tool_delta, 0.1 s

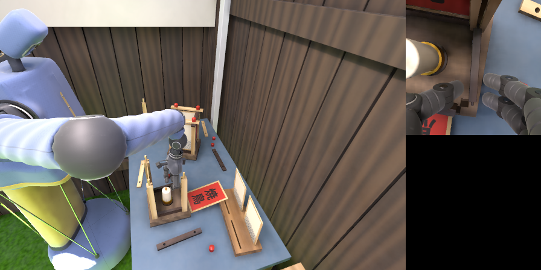R -117 781 648, -15 99 -3, -40 -3 92, 26, tips 0 -25 176, 15 23 178, -15 24 178. Base. Camera 1626, 3 60 80, 100 -5 0

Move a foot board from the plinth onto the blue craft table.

R499500504500500500498t500501500i500499500m500500500
